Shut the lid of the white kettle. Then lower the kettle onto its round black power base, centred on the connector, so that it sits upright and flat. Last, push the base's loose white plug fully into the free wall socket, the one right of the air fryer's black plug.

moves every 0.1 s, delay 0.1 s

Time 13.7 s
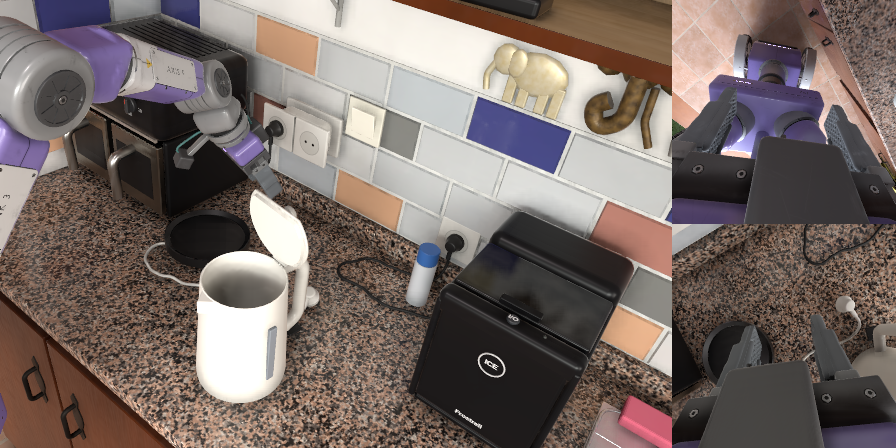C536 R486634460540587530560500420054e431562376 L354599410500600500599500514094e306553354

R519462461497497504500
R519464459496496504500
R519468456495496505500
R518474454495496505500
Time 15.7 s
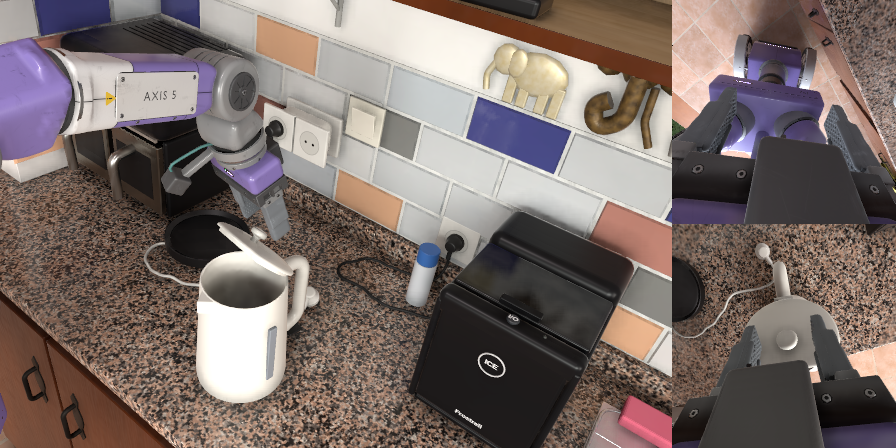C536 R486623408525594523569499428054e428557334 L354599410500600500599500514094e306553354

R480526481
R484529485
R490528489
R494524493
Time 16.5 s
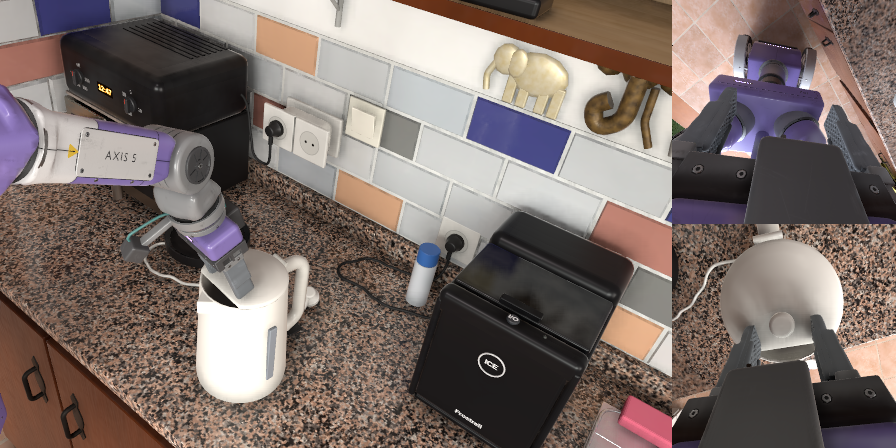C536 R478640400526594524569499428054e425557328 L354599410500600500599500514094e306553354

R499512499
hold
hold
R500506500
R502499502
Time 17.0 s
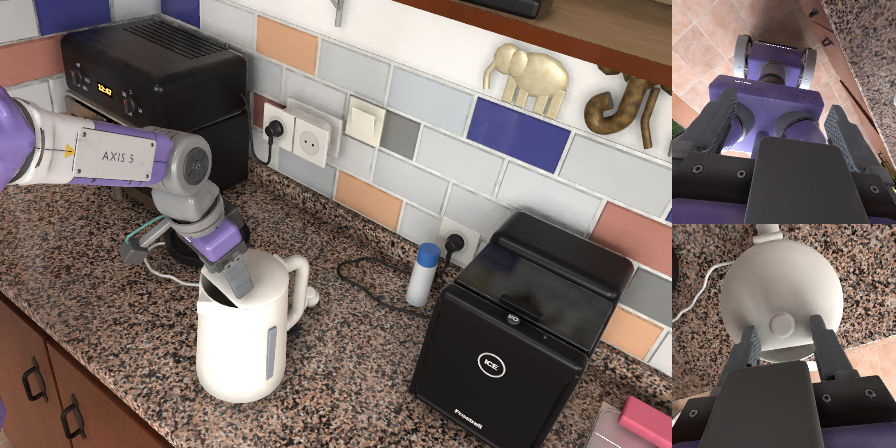C536 R478640400526594524569499428054e425557328 L354599410500600500599500514094e306553354

R506487506498500504500
R511476511496500505500
R514484515492500508500
R517499518489500511500
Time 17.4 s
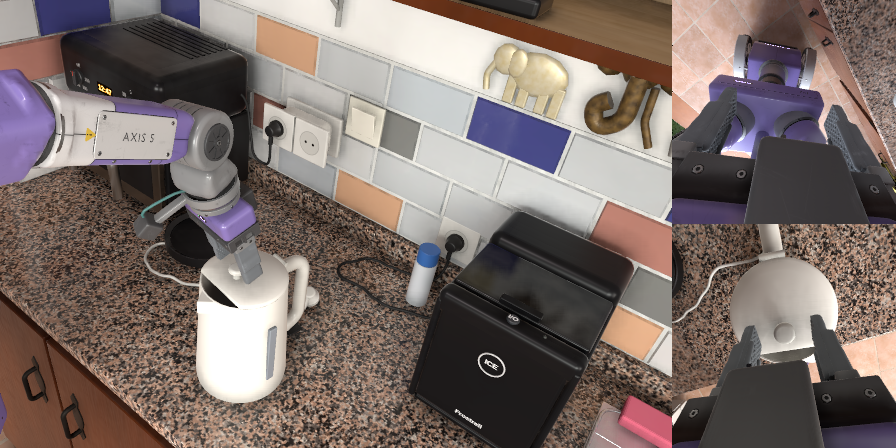C536 R482634404518597517569500428054e429557336 L354599410500600500599500514094e306553354

R519506519488500513500
R519506519487500513500
R519505519487500512500
R519507519488500511500
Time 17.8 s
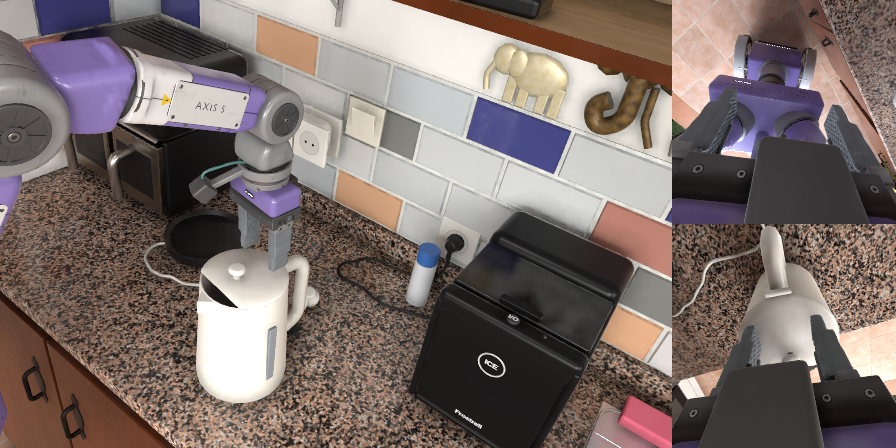C536 R490636412499600498569500428054e435561366 L354599410500600500599500514094e306553354

R519513519491500509500
R518518518493500507497
R514517513496500504500
R508513508
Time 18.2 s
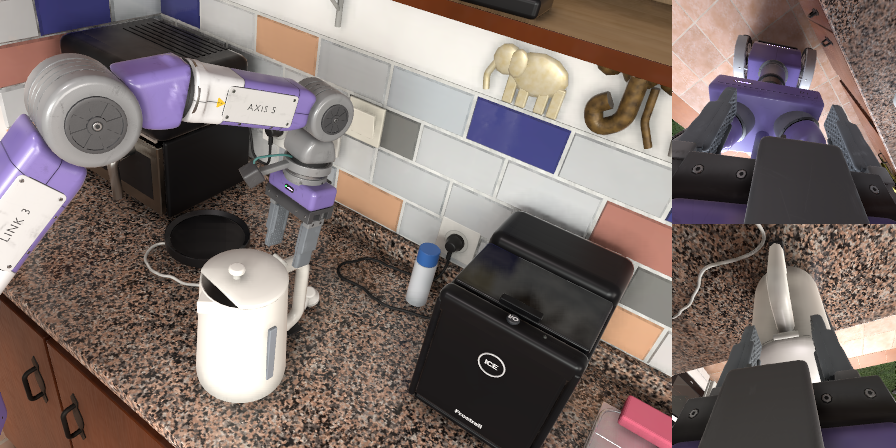C536 R498643419487598487569500428054e443574386 L355599410500600500599500514094e306553354

R503506503
R501502501
hold
hold
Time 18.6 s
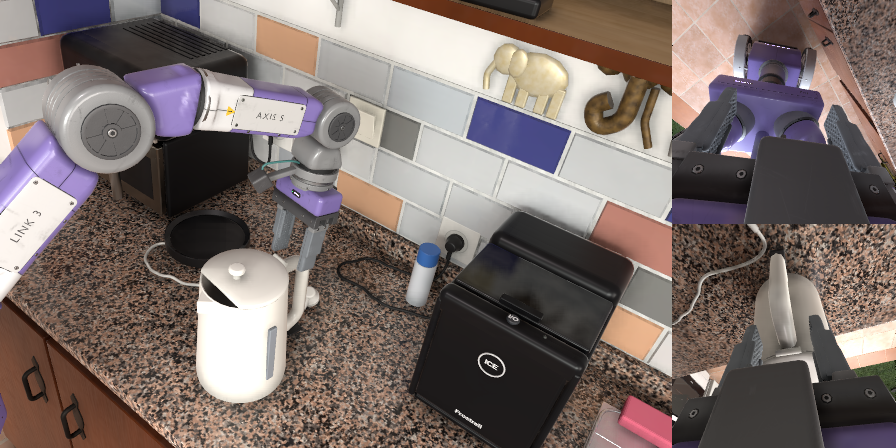C536 R498644420487598488569500428051e444575387 L354599410500600500599500514094e306553354

hold
hold
R499504499
R498510498
R497519497
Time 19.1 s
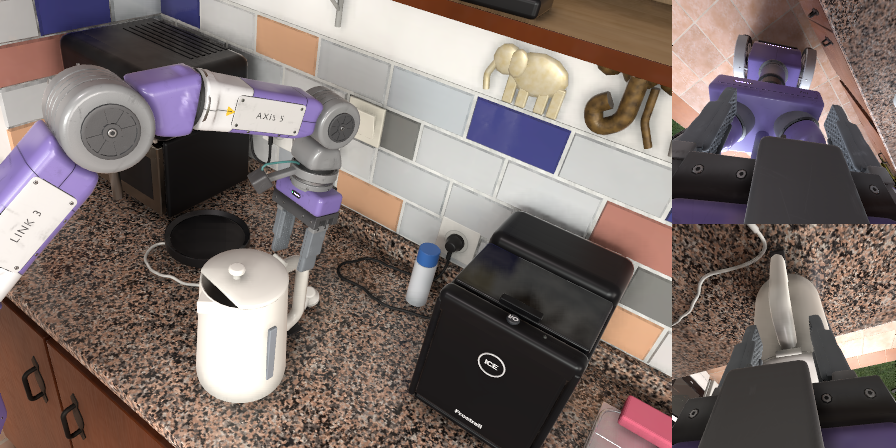C536 R498646420487598488569500428051e444575387 L354599410500600500599500514094e306553354

R496526496500500500497
R496526496
R496521496500501500494
R497516497
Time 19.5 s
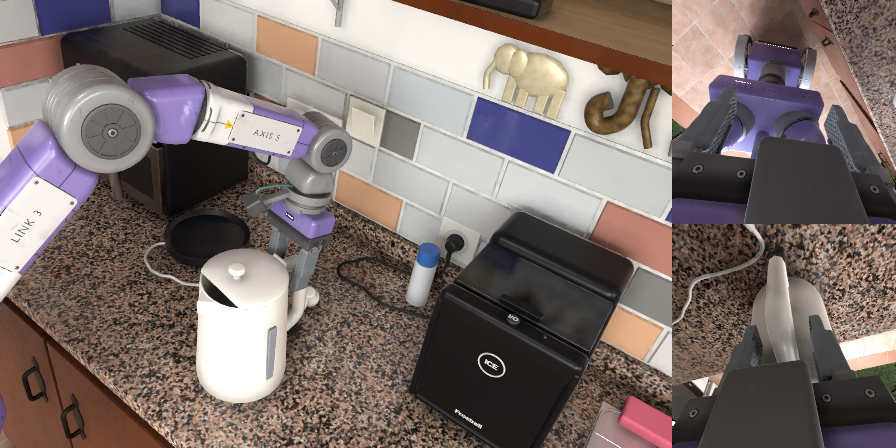C536 R497656418487598488569500428046e444575387 L354599410500600500599500514094e306553354

R497511497
R498506498
hold
hold
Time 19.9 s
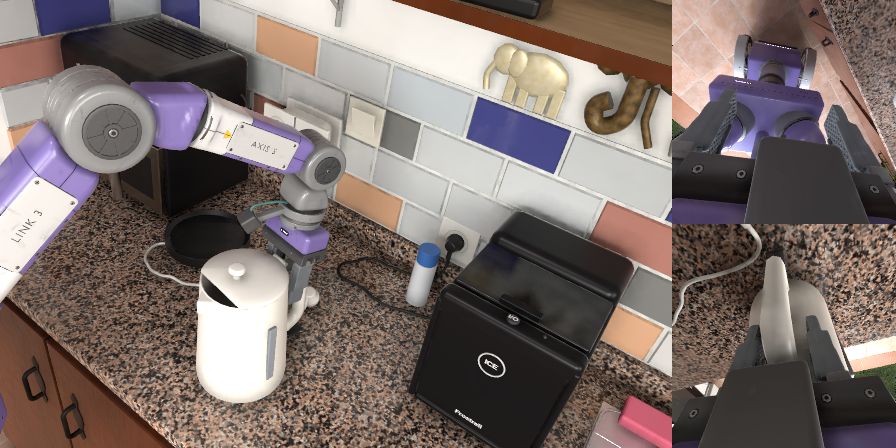C536 R495660417487598488569500427045e444575387 L354599410500600500599500514094e306553354

R500500500500500500460
R500500500500500500460
R500500500500500500460
hold
R500500500500500500465
hold
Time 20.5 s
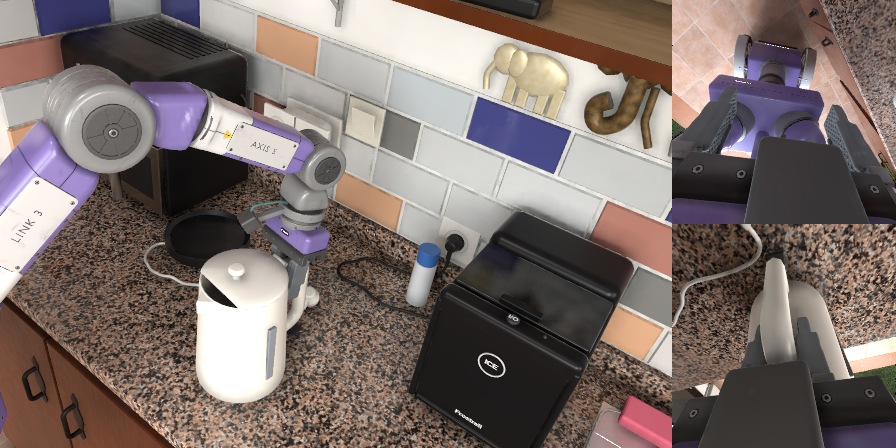C536 R496660418488599488569500427026e444575387 L354599410500600500599500514094e306553354

hold
hold
hold
hold
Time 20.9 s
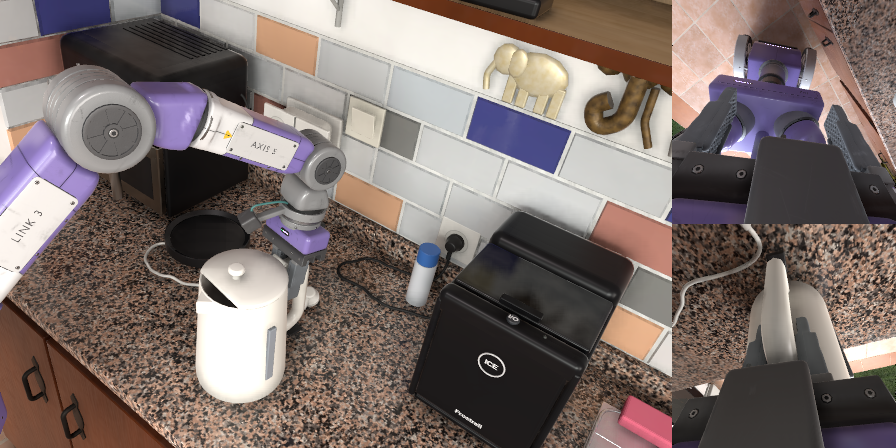C536 R496660418488599488569500427026e444575387 L354599410500600500599500514094e306553354

R500496500
R500491500
R499480500
R498471499
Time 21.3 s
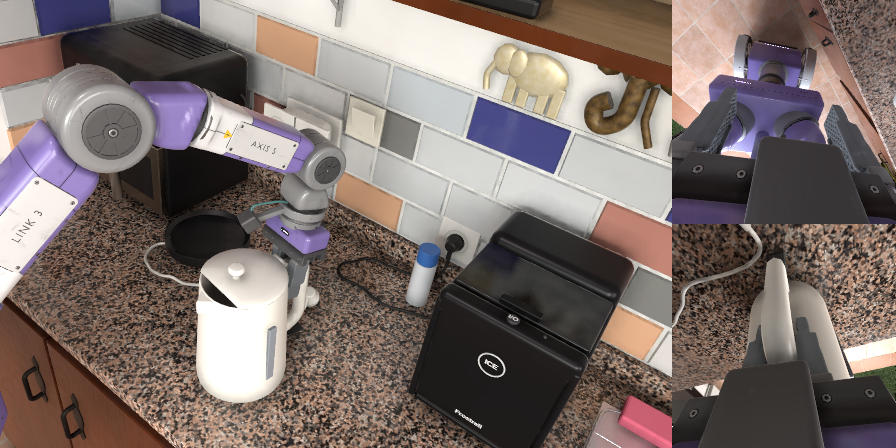C536 R496658418489599489569500427026e443573386 L355599410500600500599500514094e306553354

R499464499
R500466499498500502500
R499475500
R499484499
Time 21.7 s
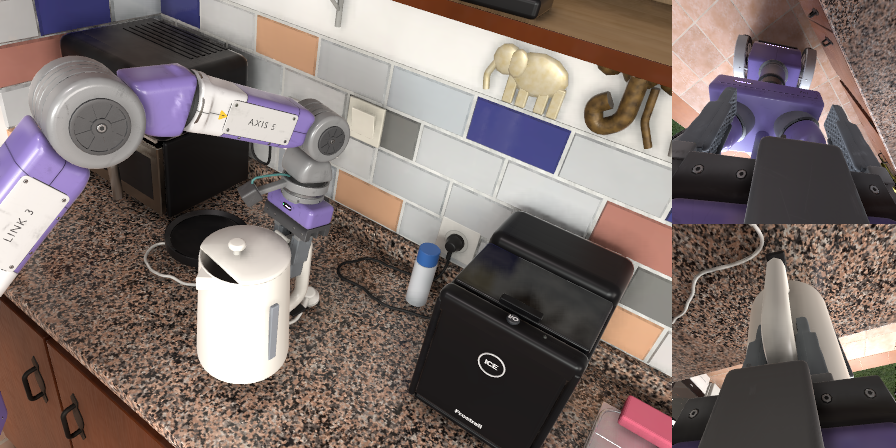C536 R496646418488599488569500427026e442571384 L355599410500600500599500514094e306553354

R499491499
hold
hold
R498497499498500502500
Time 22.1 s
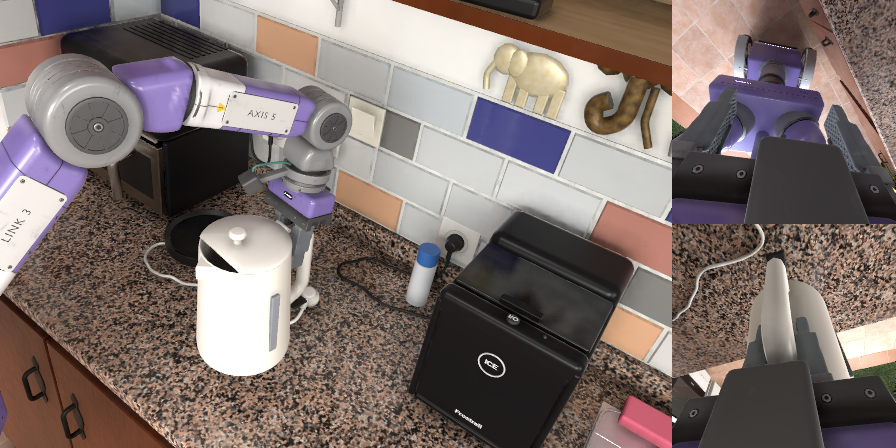C536 R496643418489599489569500427026e442571383 L355599410500600500599500514094e306553354

R498496500498499503500
R497496502498497502500
R495497506498495502500
R489497512498490502500
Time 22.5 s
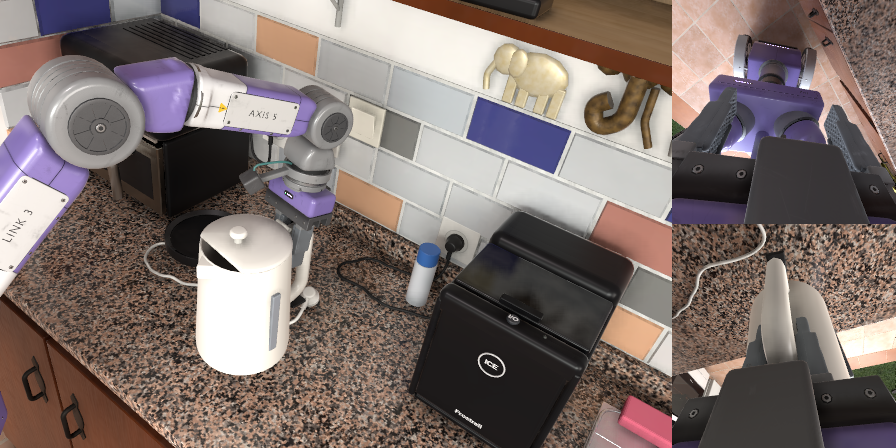C536 R496643419488599488571500429026e442571384 L355599410500600500599500514094e306553354

R485497518498485502500
R482497523498481502500
R479497526498479503500
R477496527498477502500
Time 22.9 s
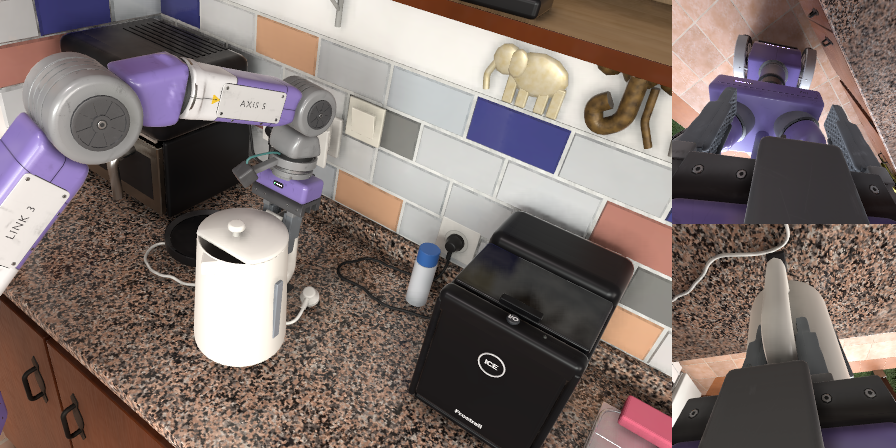C536 R490644428491598485586500449026e440573388 L355599410500600500599500514094e306553354

R477496525498477501500
R477497524498477501500
R476497522498477502500
R476496521498477502500
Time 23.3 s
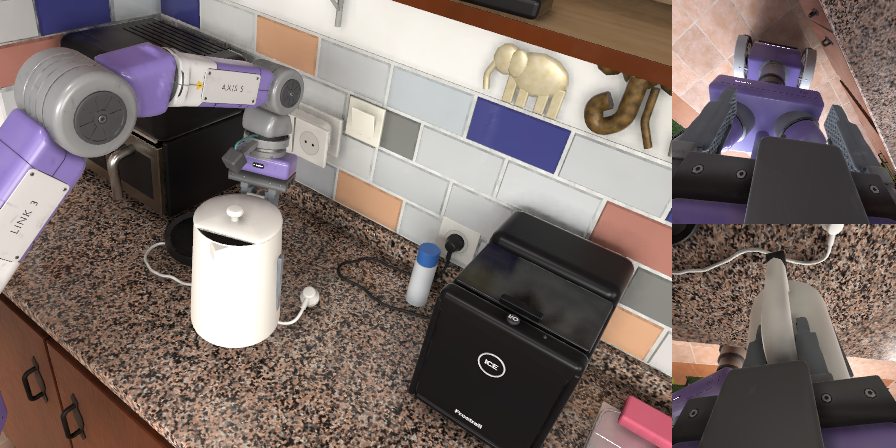C536 R480644439497598482598500482026e436573392 L355599410500600500599500514094e306553354

R476496519498477501500
R476497517498477500500
R476497516497477500500
R477496515497477500500
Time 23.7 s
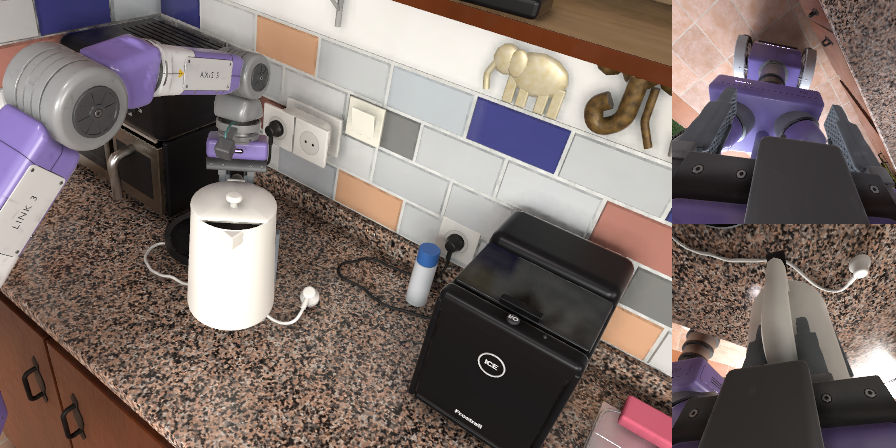C536 R470644448503598483598501518026e432573394 L355599410500600500599500514094e306553354

R477496514498477500500
R478497513498477500500
R479496511498477499500
R480496511498477499500
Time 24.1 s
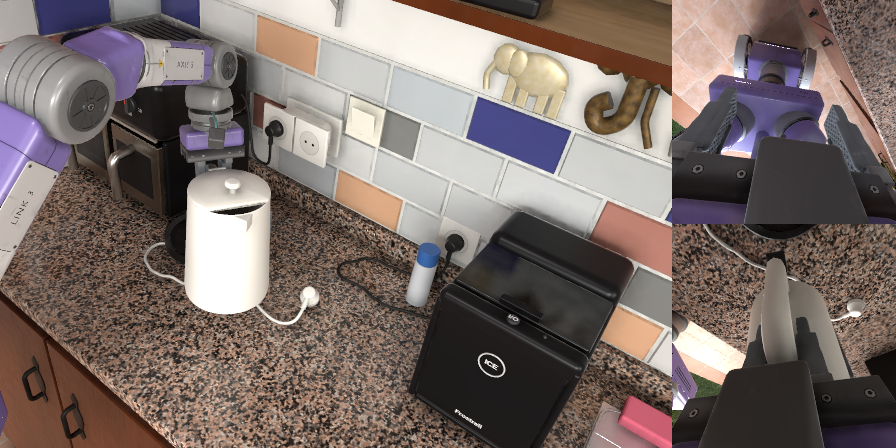C536 R461644455508598484586501551026e429572395 L355599410500600500599500514094e306553354

R480496509498477499500
R481497508498477499500
R482496507498477498500
R484496507498478498500
